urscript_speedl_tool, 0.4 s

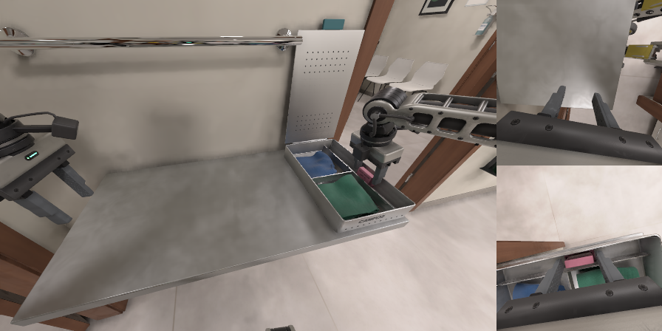R 351 324 368, 29 95 6, 22 0 -98, 61. L -326 249 195, 11 99 1, 9 0 -100, 51. Base. Head -6 39. Camera 371, 0 63 78, 100 0 0

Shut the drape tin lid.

speedl(in_tool([0.004, 0.001, -0.074, 0.00, 0.00, 0.00]), a=5) # right
rq_move(101) # right
speedl(in_tool([0.000, 0.000, 0.000, 0.00, 0.00, 0.00]), a=5) # left
rq_move(138) # left
set_base([0.000, 0.000, 0.000])
set_head([0.00, 0.00])
